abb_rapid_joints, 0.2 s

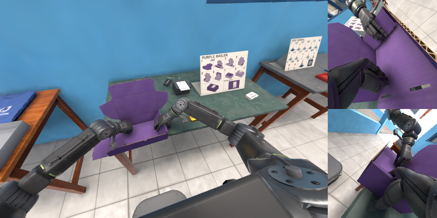R joints 38 39 -50 93 85 -69 -56, 476 -120 804, 1 5 -100, 1 100 5, 68, tips 13 4 106, 18 83 106, 3 86 106, -10 82 102, -23 82 89. L joints 41 39 -61 103 49 -52 -17, 513 89 798, 25 10 -96, -39 92 -1, 0, tips 14 -34 104, 17 -44 105, 3 -43 105, -10 -42 102, -23 -43 91. Torso joints 704. Base. Camera 130 -22 1373, 65 -19 -74, -27 -96 0
T_ROB_R: MoveAbsJ [38.4,39.4,-49.6,92.9,84.8,-68.6,-56.4], vmax, fine, tool0;
T_ROB_R: g_MoveTo 68.0;
T_ROB_R: Set_thumb [12.8,3.7,106.1];
T_ROB_R: Set_index [17.6,83.0,106.2];
T_ROB_R: Set_middle [3.3,85.6,105.8];
T_ROB_R: Set_ring [-10.1,82.1,101.9];
T_ROB_R: Set_little [-23.1,81.8,89.0];
T_ROB_L: MoveAbsJ [41.0,39.4,-61.3,102.6,49.1,-51.5,-17.4], vmax, fine, tool0;
T_ROB_L: g_MoveTo 0.0;
T_ROB_L: Set_thumb [14.0,-34.5,103.6];
T_ROB_L: Set_index [17.3,-44.4,104.8];
T_ROB_L: Set_middle [2.7,-42.7,105.3];
T_ROB_L: Set_ring [-10.2,-41.6,101.5];
T_ROB_L: Set_little [-23.0,-42.7,91.0];
Set_torso [703.6];
Set_base [0.0,0.0,0.0];

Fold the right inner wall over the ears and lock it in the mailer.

T_ROB_R: MoveAbsJ [38.3,39.4,-49.5,92.6,85.1,-68.6,-56.8], vmax, fine, tool0;
T_ROB_R: g_MoveTo 67.0;
T_ROB_R: Set_thumb [12.9,3.7,106.1];
T_ROB_R: Set_index [17.3,82.0,106.2];
T_ROB_R: Set_ring [-10.0,80.1,101.9];
T_ROB_R: Set_little [-23.2,81.7,89.1];
T_ROB_L: MoveAbsJ [41.0,39.4,-61.2,102.6,49.0,-51.6,-17.3], vmax, fine, tool0;
T_ROB_L: Set_thumb [18.0,-65.5,84.7];
T_ROB_L: Set_index [16.2,-26.4,94.8];
T_ROB_L: Set_middle [4.3,-32.6,99.2];
T_ROB_L: Set_ring [-9.7,-38.7,100.1];
T_ROB_L: Set_little [-22.9,-41.8,91.3];
Set_base [0.1,0.0,0.0];
